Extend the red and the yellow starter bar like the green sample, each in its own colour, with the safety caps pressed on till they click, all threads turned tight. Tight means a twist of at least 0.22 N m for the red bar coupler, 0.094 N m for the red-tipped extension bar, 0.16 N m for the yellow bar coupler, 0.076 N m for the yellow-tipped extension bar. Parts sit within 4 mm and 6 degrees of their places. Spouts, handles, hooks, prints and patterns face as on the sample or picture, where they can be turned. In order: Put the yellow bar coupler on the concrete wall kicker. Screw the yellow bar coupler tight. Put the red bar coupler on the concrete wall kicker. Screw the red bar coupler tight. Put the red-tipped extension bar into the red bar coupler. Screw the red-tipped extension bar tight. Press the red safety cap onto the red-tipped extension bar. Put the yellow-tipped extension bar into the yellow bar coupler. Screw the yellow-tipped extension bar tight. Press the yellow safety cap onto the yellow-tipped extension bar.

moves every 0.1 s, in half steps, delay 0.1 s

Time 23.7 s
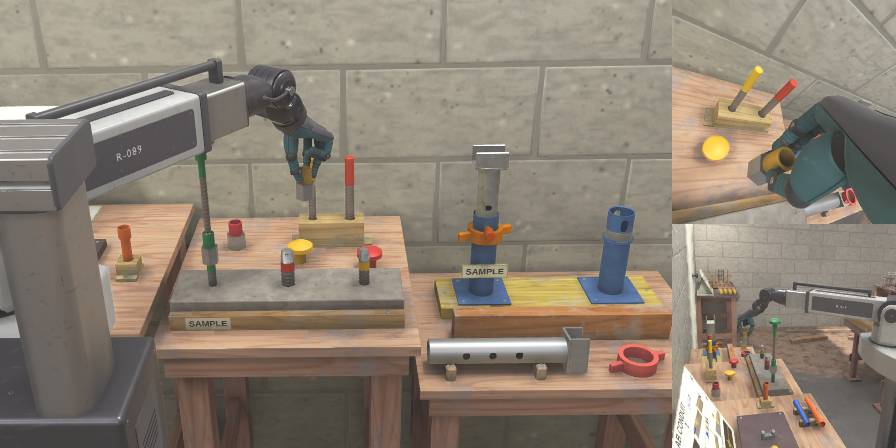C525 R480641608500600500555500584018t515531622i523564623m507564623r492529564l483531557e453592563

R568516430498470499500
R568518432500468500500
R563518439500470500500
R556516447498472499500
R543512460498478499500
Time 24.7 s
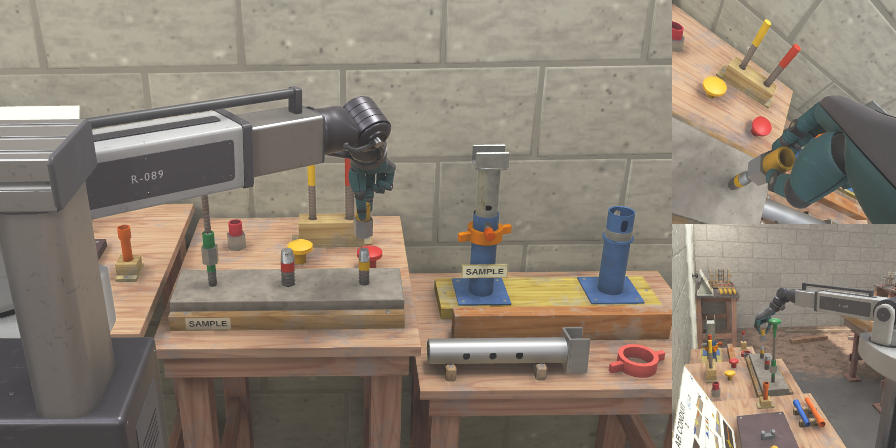C525 R506648582500600500516500599018t515531622i523564623m507564623r492529564l483531557e484598541

hold
hold
R499498504
hold
R499498504
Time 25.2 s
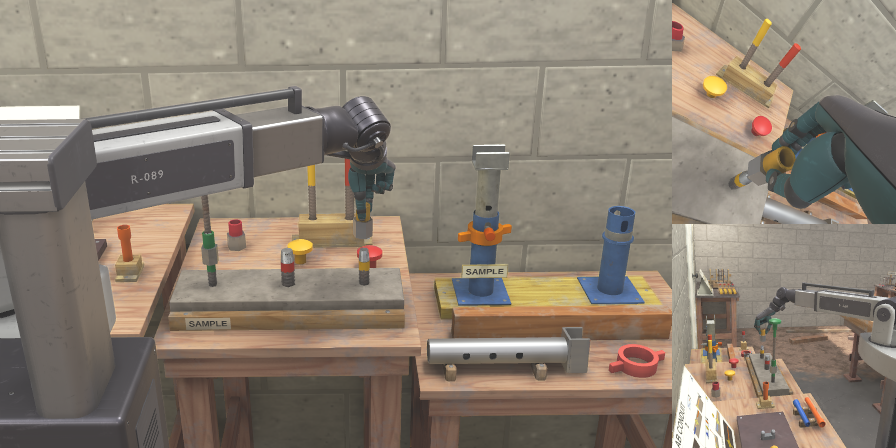C525 R506648582500600500516500599018t515531622i523564623m507564623r492529564l483531557e484598541

hold
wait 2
R499502502
R499506502
R499510502
R501510503
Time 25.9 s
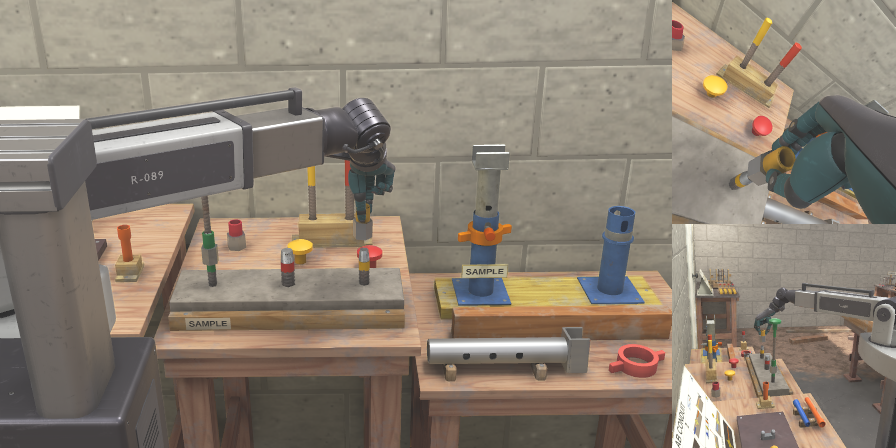C525 R506650582500600500516500599018t515531622i523564623m507564623r492529564l483531557e484599541

R501510503
R499510502
R500510500
R500510500
R499512502
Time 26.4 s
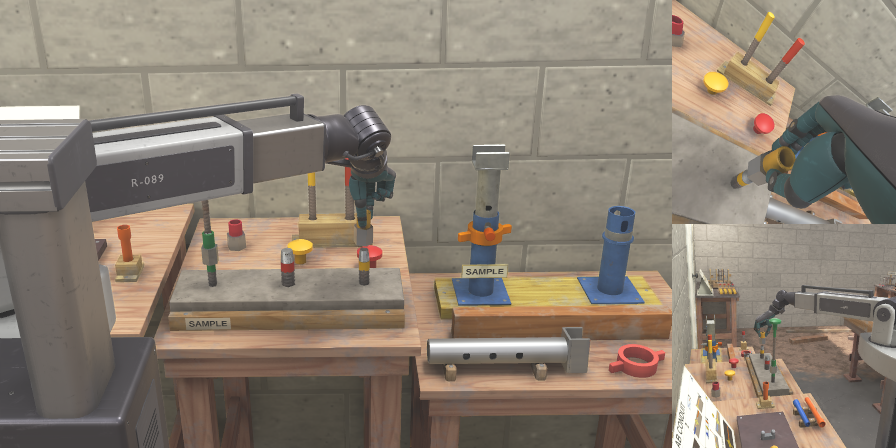C525 R506652582500600500517500599018t515531622i523564623m507564623r492529564l483531557e485601541

R499510502
R499510502
R499510502
R499510502
R499510502
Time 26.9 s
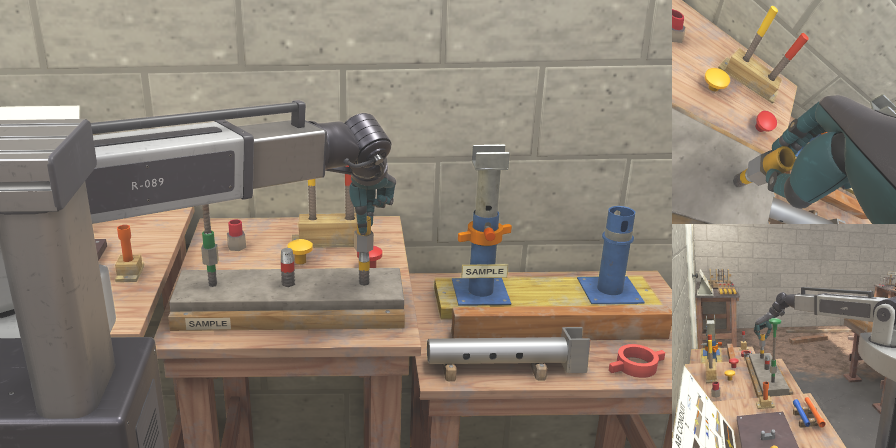C525 R506656582500600500516500599018t515531622i523564623m507564623r492529564l483531557e485603541

R499510502
R497510501t503518493m499490496
R497510501
R499510502
R499510502
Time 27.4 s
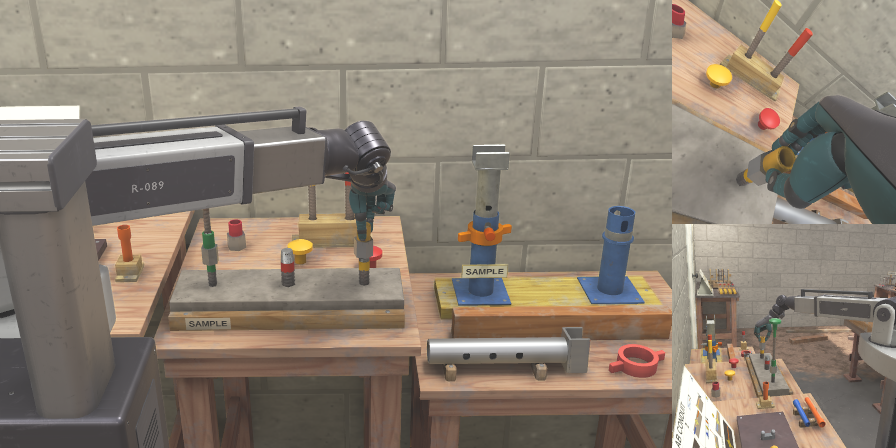C525 R506659582500600500516500599018t515531622i523564623m506564623r492529564l483531557e485606541

R499510502
hold
R499498502
hold
hold
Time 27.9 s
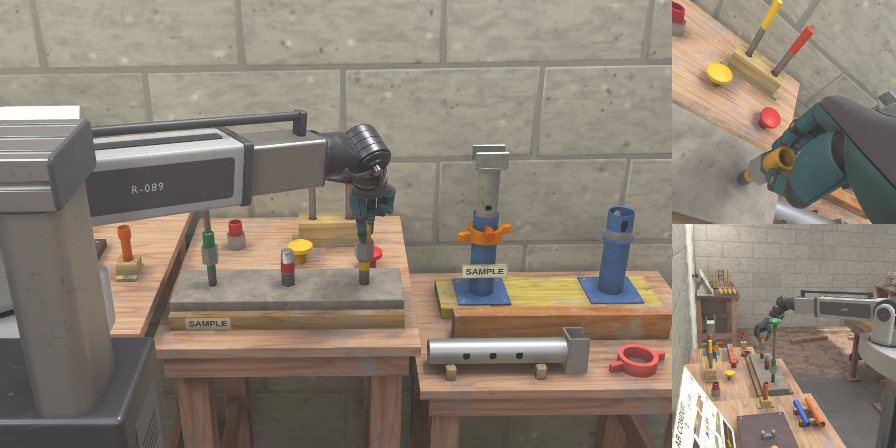C525 R507660582500600500516500599018t516531621i523564623m506563622r492529564l483531557e485607541

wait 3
R497500501499532502500
R497500501499566502500t501517494m500491496
R497500501498588499500t501516495i499491498m500492497
R497500501499598497500t502515495
R497500501499604497500t502514496
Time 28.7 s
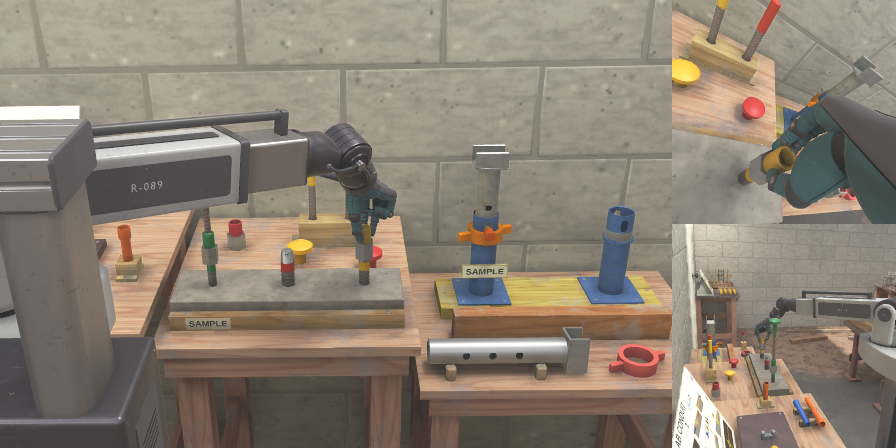C525 R506660582499600500553501585018t515531621i524564623m506564623r492529564l483531557e476607543

R499500504499604497500t502513496i499492498
R499500504497606497500t501512496m499492497
R499500502496610499500t502512496
R499500502498610499500t502511496i498493498m500493497
R499500502497610497500t502512496
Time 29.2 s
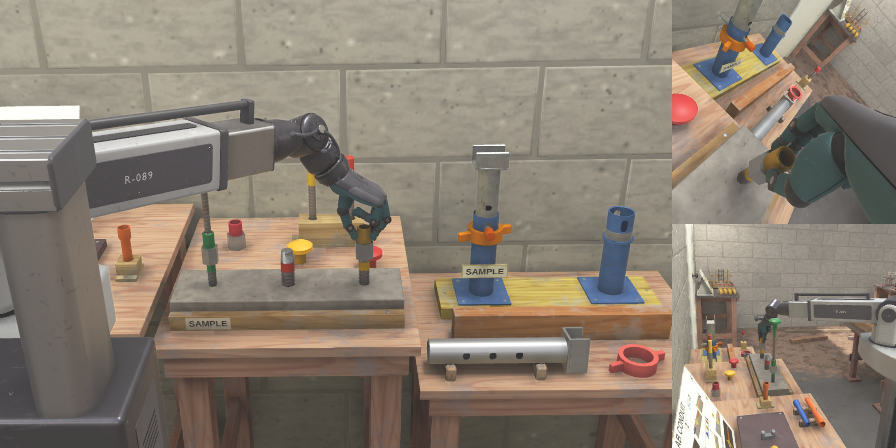C525 R506660582499600501600501495018t515531622i524564623m506564623r492529564l483531557e462607564

R499500502496610499500t501513496
R499500502496610499500t501512496m500494498
R499500502498610499500t500505498i500497499m500497499r500500499
R499500502497610501500t500499500i500501500m499500500r500500501
R499500502497600501500m500501500r499500500
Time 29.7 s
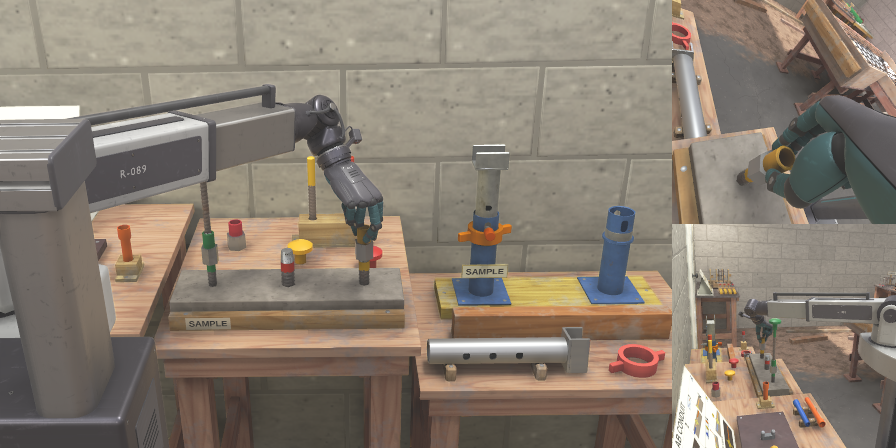C525 R506660582501600502550501414019t515530622i524564622m507564622r492529564l483531557e475608587

R499498502497584501500i500501500m500501500r500500499
R499498502497528501500t500499500i500501500m500501500r500500499
R500500500499464502500t501498500i500503500m500502500
R498500499499418502500t501496500i500504500m500504500
R498500499499396502500t500497500i500502500
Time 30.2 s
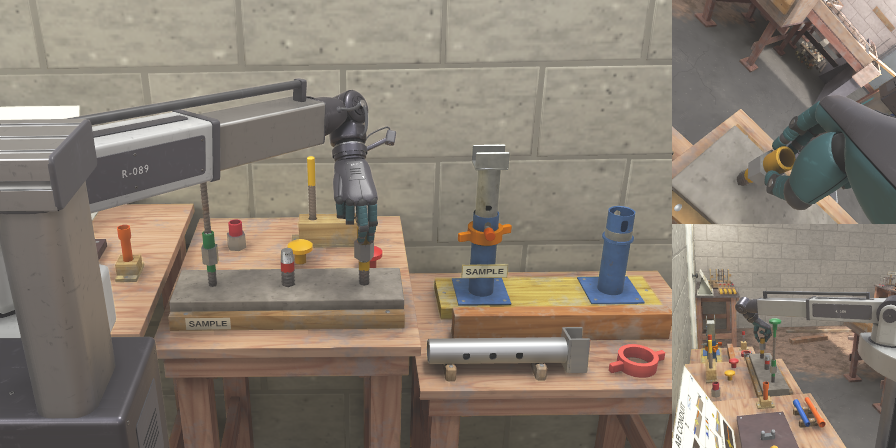C525 R506660583501600501521501402023t515528622i524566623m506566623r492529565l483531557e480608590

R499500502500388500500i500501500r500500502l500500502
R499500502500386500500i500501500m500501500r500500503l499501505
R499500502502386501500m500501500r499501509l499500506
R499500502502386501500l500501509
R497500501503386499500r499502508
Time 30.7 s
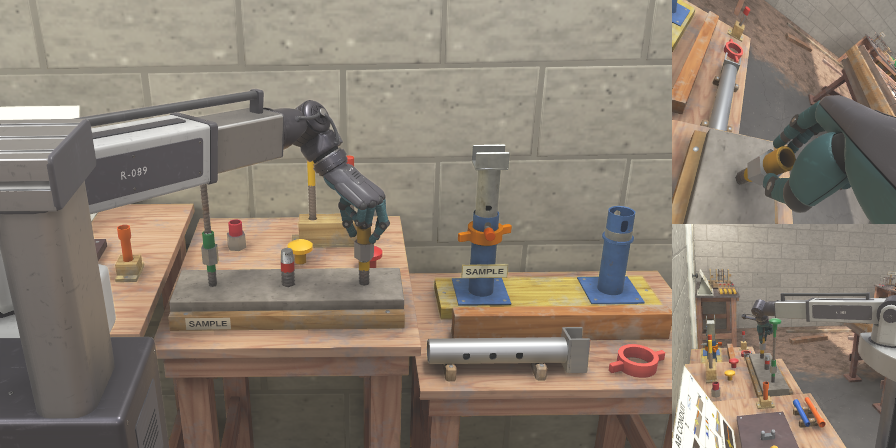C525 R506660582499600500593501464030t516525622i524569623m506570623r492529569l482532561e464608571

R497500501503386499500i500501500r500502505l500501506
R500500500504390501500l500501502
R502498501504394501500l500500502
R502498501504394501500r500500501l500500502
R501498503504392501500
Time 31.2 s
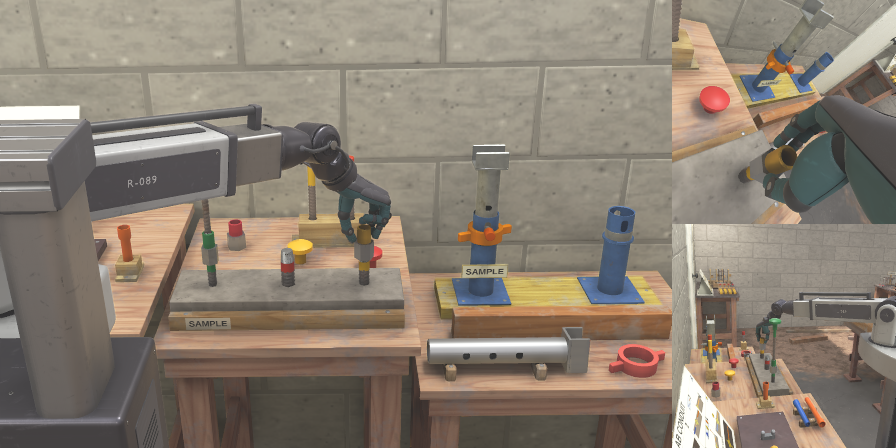C525 R506660582499600499580502560031t515525622i524570623m506570623r492531577l482532568e468607548

R501498503504390501500t500504500i500499500m500497500l500500502
R501500503504388501500t500505500i500497500m500495500
R501500503504392501500
R501498503503404503500t499504500i500497500m500496500
R501498503501450503500i500497500m500501500
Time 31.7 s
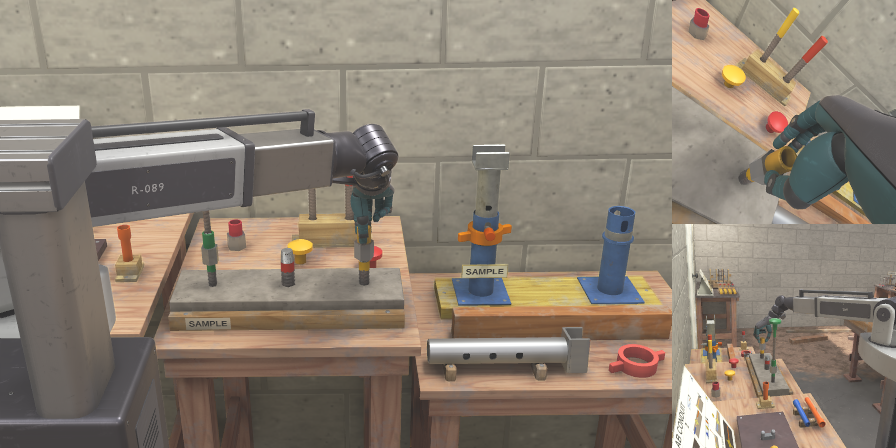C525 R506660582501600499495501600024t516529622i524568623m506566623r492531578l482532570e490608542

R501498503499516502500t499500500m500501500
R497500501499570502500i500497501
R497500503500600500500t500507498i499499500m500496499
R499500504499610497500t503523492i498492498m499489496r500499497l501500497
R499500502499610497500t505534484i497485495m499482493r500499496l502499496
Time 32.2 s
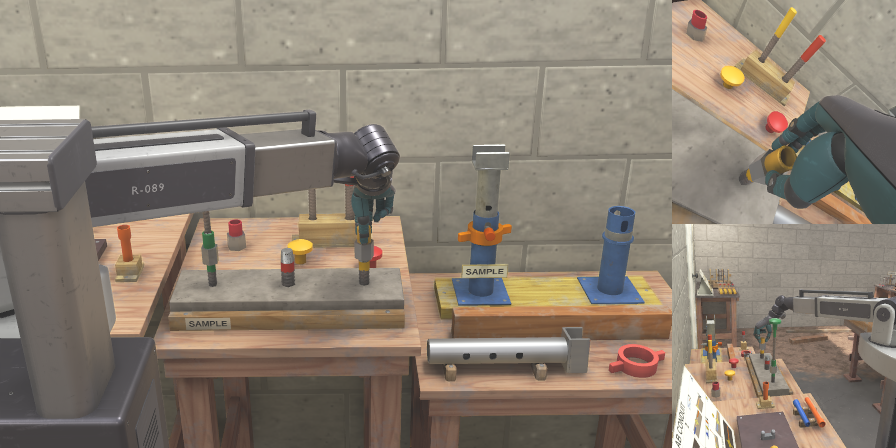C525 R506660582499600499515501599022t515529622i524565623m506567623r492531578l482532571e486607542

R499500502499608497500t503527488i498487496m499486494r500499496
R501500503499606497500t502522490i499488496m500488495r500499496l502499496
R501500504499606497500t500519492i499489497m500489496r500499496l501499496
R501500503499610497500t499518493i499490497m500490496r500499496l501499496
R501498503499612497500i498491498r500499496l501499496
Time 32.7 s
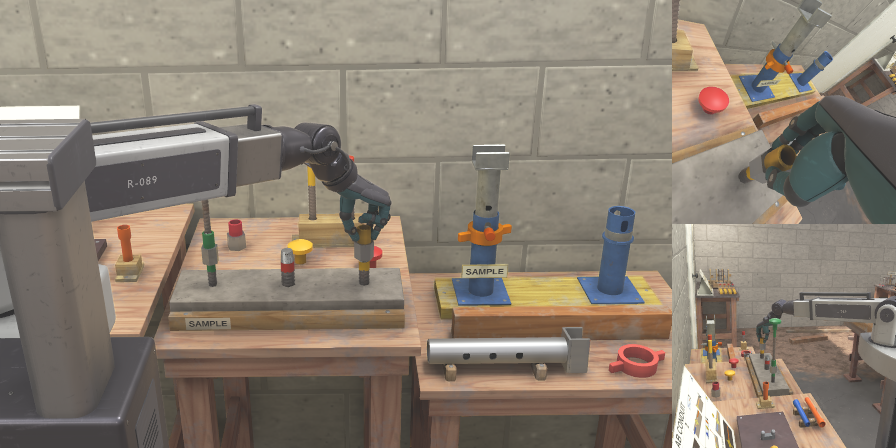C525 R506660582498600501594501533018t516532622i524565622m506565622r492529573l484530564e463607555

R501498503497614497500r500499496l501500497
R502498501497614497500r500499496
R502498501496614499500r500499496l500500498
R500498500498614499500t499513496i499494499m500494498r500500498l500500499
R500498500497614501500t500503499i500499500m500499500r500500501l500500501
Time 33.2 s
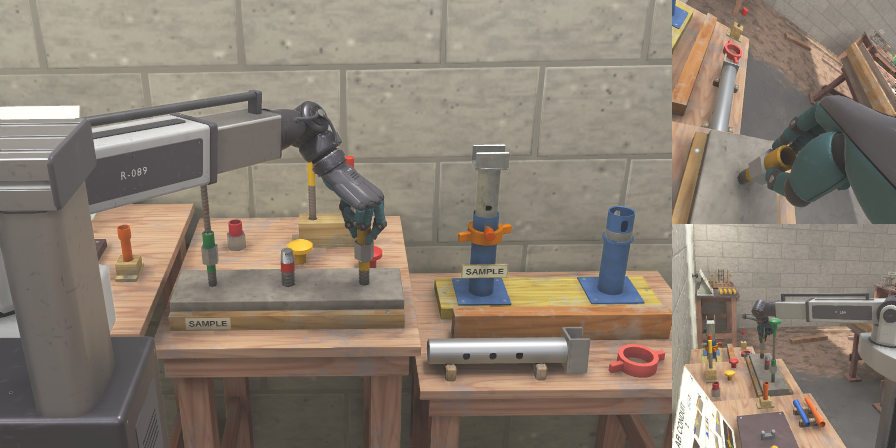C525 R506660583500600501583501444018t516531622i523565623m506564622r492528569l484530559e465608576

R500498500497610501500t500500499i500501500m500501500
R500498500497598501500t500500499m500501500
R498498499497568501500t500501500i500501500m500501500
R500498500499504504500t500501500i500502500m500502500
R500500500501444504500t501498500i500504500m500504500
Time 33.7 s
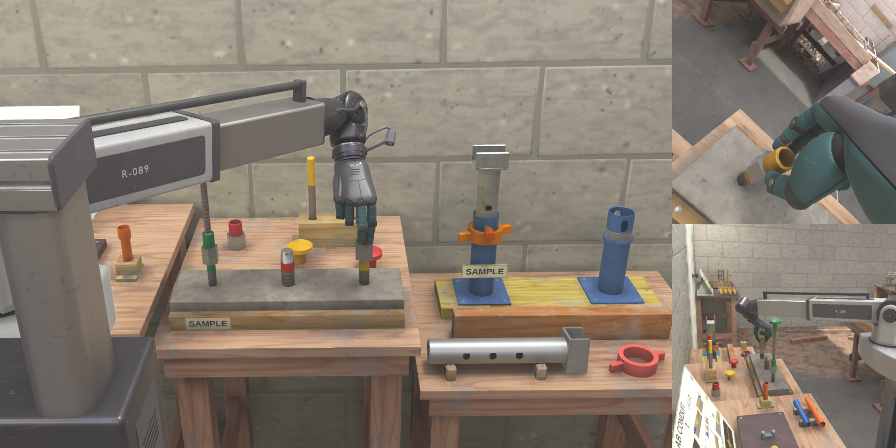C525 R506660582501600500509500400023t515528622i524566623m506566623r492528570l484530560e482608591

R498500499501406503500i500503500m500503500
R497500501500392500500t501498499i500501500
R499500502500386500500i500499500
R499502502502384501500t500498500i500499500r500501502l500500503
R499502502502384501500t499499500i500501500m500501500r499502505l499501505
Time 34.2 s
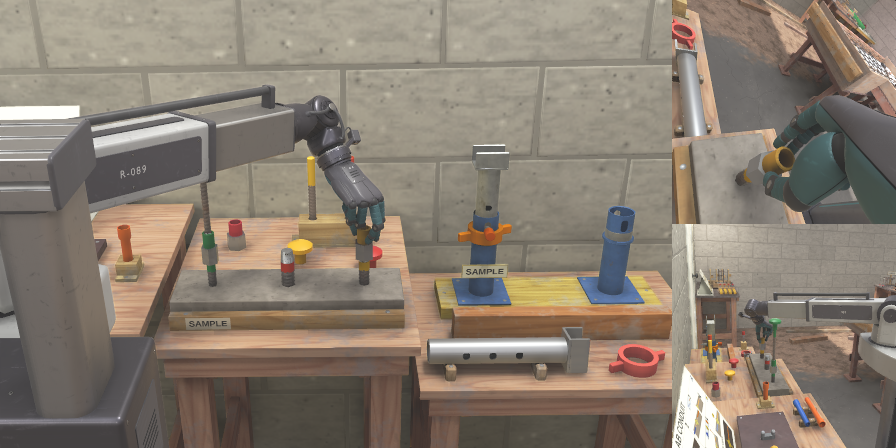C525 R507660582499600500583500444028t516526621i524569623m506569623r492528570l484530560e465608574

R497500501502386501500
R497500501502386501500m501501500r499502505l499502505
R499500502504386501500l499501504
R499500502504390501500r500501503l500502504
R500500500504394499500l500501504
